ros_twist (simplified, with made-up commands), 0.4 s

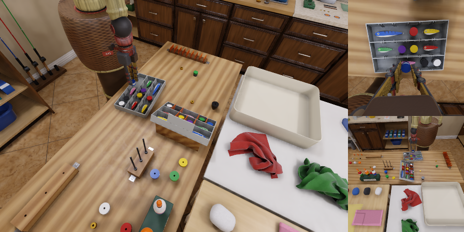R 439 69 95, 1 -1 -100, 70 -72 1, 28. Base. Camera 1139 -46 707, -52 29 -81, 43 90 5

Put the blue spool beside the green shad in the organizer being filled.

twist: {linear: {x: -0.135, y: 0.125, z: -0.036}, angular: {x: 0.00, y: 0.00, z: 0.00}}
gripper: {position: 0.023}
cmd_vel: {linear: {x: 0.000, y: 0.000}, angular: {z: 0.000}}
